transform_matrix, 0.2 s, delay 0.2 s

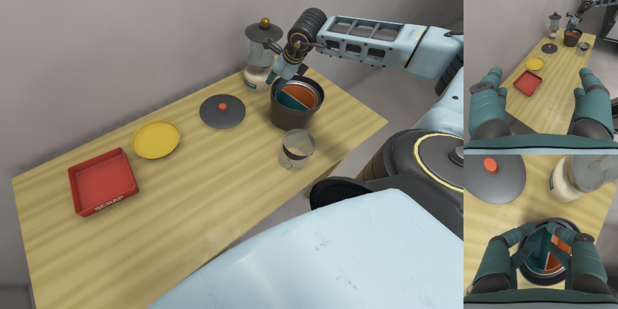R 491 -490 172, 37 -16 -92, 30 -91 28, 15, tips 19 -16 131, 19 16 131, -19 16 131, -19 -15 131. L 350 279 450, 45 -76 -47, -87 -49 -5, 112, tips 19 66 131, 19 -66 131, -19 -66 131, -19 66 131. Base. Head -35 58. Camera 109 -40 633, 43 -30 -85, -57 -82 0
right matrix: 0.881 0.299 0.366 0.491 0.376 -0.913 -0.158 -0.490 0.287 0.277 -0.917 0.172; gripper: 0.015; thumb: 0.019 -0.016 0.131; index: 0.019 0.016 0.131; middle: -0.019 0.016 0.131; ring: -0.019 -0.015 0.131
left matrix: 0.194 -0.870 0.453 0.350 -0.432 -0.490 -0.757 0.279 0.880 -0.049 -0.472 0.450; gripper: 0.112; thumb: 0.019 0.066 0.131; index: 0.019 -0.066 0.131; middle: -0.019 -0.066 0.131; ring: -0.019 0.066 0.131
base: 0.000 0.000 0.000
head: -0.610 1.011

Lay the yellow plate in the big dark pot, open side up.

right matrix: 0.688 0.375 0.621 0.523 0.595 -0.782 -0.187 -0.411 0.415 0.498 -0.761 0.174; middle: -0.019 0.015 0.131
left matrix: 0.194 -0.870 0.453 0.350 -0.432 -0.491 -0.757 0.279 0.881 -0.049 -0.471 0.450
